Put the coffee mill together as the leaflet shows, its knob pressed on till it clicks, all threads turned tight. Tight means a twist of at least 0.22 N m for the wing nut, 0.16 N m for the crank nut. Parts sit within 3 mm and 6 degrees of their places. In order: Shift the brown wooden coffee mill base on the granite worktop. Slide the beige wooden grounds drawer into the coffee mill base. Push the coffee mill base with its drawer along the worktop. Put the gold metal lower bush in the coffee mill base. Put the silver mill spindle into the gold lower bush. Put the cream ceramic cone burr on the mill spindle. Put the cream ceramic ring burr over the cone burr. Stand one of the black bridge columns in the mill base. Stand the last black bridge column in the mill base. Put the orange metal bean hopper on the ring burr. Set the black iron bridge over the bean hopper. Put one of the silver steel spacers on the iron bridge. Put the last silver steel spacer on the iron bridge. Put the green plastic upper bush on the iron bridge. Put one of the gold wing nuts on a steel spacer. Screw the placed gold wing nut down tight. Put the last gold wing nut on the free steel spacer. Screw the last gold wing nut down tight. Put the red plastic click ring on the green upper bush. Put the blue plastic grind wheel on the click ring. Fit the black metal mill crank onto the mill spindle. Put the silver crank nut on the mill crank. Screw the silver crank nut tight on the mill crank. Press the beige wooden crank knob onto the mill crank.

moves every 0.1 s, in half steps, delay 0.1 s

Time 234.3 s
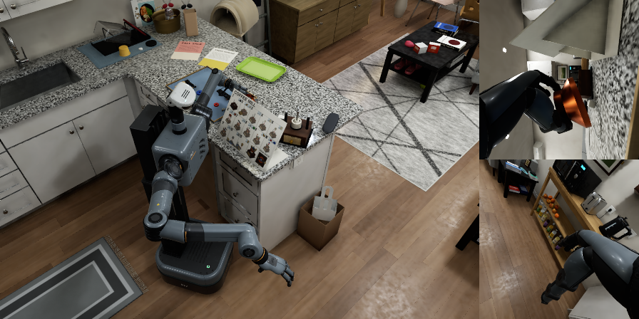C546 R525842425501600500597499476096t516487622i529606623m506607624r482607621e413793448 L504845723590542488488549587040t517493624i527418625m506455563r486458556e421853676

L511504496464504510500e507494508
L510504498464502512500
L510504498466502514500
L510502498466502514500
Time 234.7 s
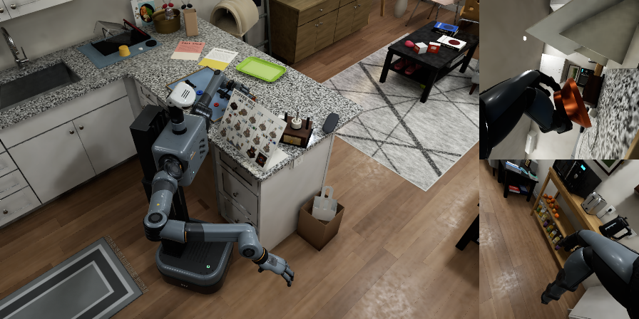C546 R525842425501600500597499476096t516487622i529606623m506607624r482607621e413793448 L506846722586544474486570570040t517493624i527419625m506455563r486458556e423852678

L511504496467502515500
L511504496469504516500
L510504498468502518500
L510504498468502520500
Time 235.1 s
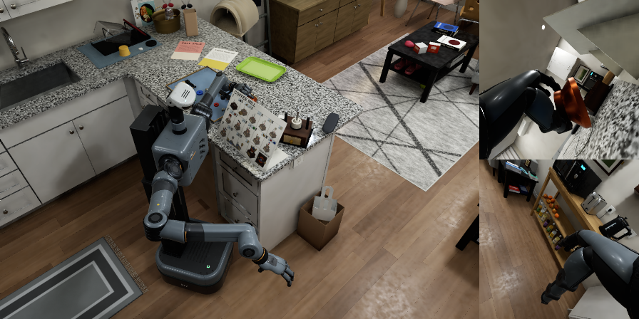C546 R525842425501600500597499476096t516487622i529606623m506607624r482607621e413793448 L508847721580545461478583551040t516493624i527419625m506455563r486458556e425852679

L509504495470502522500e494492508
L511502496471502523500
L511502496471502523500t507465494
L511504496473502524500
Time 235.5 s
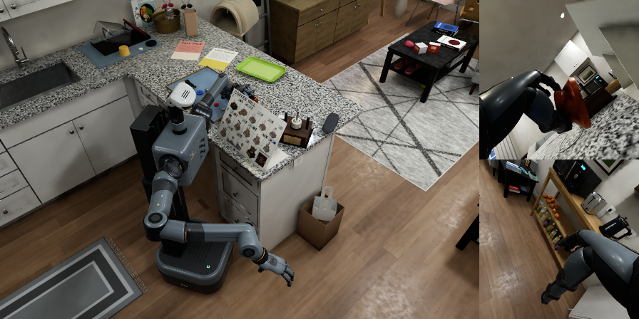C546 R525842425501600500597499476096t516487622i529606623m506607624r482607621e413793448 L511849720572547448464588531040t516493624i527419625m506455563r486458556e424851681

L510504498474500525500
L511504496476500527500
L511504496475500528500
L513504497476502530500
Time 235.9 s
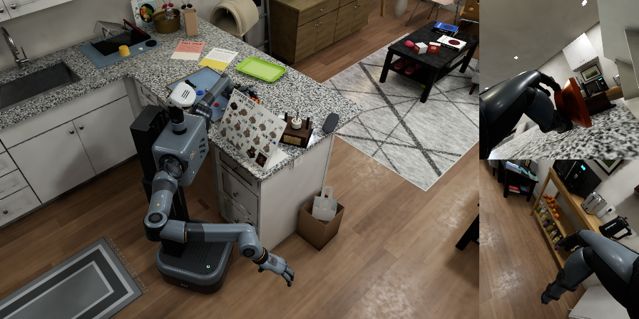C546 R525842425501600500597499476096t516487622i529606623m506607624r482607621e413793448 L513850719562548438447584513040t517493624i527419625m506455563r486458556e424849682

L513502497479502529500e490476515
L512504494480500531500
L512504494482500532500
L511502496484500533500
